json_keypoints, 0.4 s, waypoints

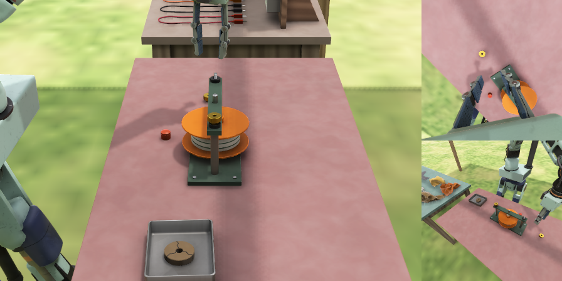R 443 447 179, 0 0 -100, 96 -28 0, 49. Base. Camera 570 -1074 805, -7 86 -50, 100 8 -1
{"arm": {"points": [443.0, 447.6, 298.9, 409.4, 456.9, 179.0, 475.7, 437.5, 178.8]}, "base": [0.0, 0.0, 0.000]}

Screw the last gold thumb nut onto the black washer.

{"arm": {"points": [433.4, 493.2, 255.4, 399.7, 487.7, 135.3, 468.0, 498.4, 135.5]}, "base": [-0.1, -0.1, 0.000]}
